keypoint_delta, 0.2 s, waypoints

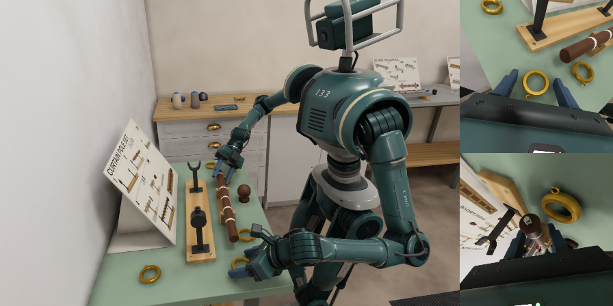R -42 561 943, -38 55 -75, 74 66 12, 46. L 24 589 550, -65 64 41, 54 -1 84, 72. Base. Camera 605, -1 43 90, 100 1 0

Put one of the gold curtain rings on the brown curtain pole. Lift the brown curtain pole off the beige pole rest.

R500501501499500499499500499 L500500500501500500500500501 B499500500
